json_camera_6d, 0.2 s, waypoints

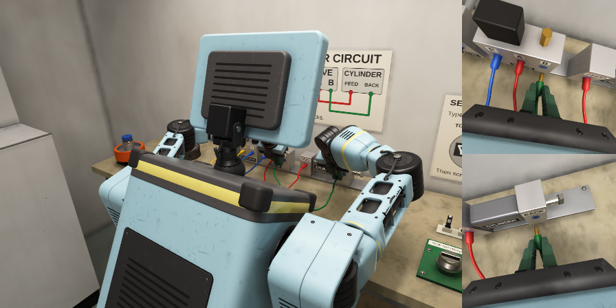R 395 82 1166, 37 61 70, 79 19 -58, 13. L 200 33 1325, 36 62 70, 80 18 -57, 13. Base. Camera 647, -7 -91 -40
{"right": {"position": [0.395, 0.082, 1.166], "rotation": [0.489, -0.767, 0.416, 0.791, 0.189, -0.581], "gripper": 0.013}, "left": {"position": [0.200, 0.033, 1.325], "rotation": [0.484, -0.764, 0.427, 0.798, 0.184, -0.575], "gripper": 0.013}, "base": [0.000, 0.000, 0.000]}

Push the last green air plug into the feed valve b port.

{"right": {"position": [0.395, 0.082, 1.167], "rotation": [0.495, -0.766, 0.411, 0.787, 0.194, -0.586], "gripper": 0.000}, "left": {"position": [0.202, 0.032, 1.327], "rotation": [0.494, -0.761, 0.419, 0.788, 0.189, -0.586], "gripper": 0.000}, "base": [0.000, 0.000, 0.000]}
